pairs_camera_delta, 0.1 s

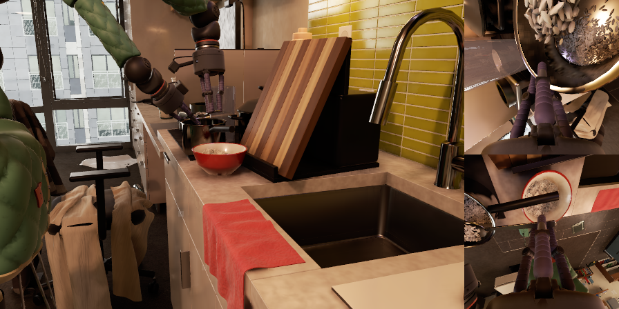R -50 -122 1026, 9 100 2, 72 -5 -69, 19. L -119 -102 1248, 61 56 55, -11 76 -65, 14. Camera 1205, 0 -97 -24

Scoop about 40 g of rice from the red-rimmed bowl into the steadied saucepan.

R: position x=-1 y=-23 z=+16 rotation rx=-10.1 ry=-1.5 rz=-7.3 grip=-19 | L: position x=+1 y=+1 z=+1 rotation rx=+1.0 ry=-0.5 rz=+0.3 grip=-7
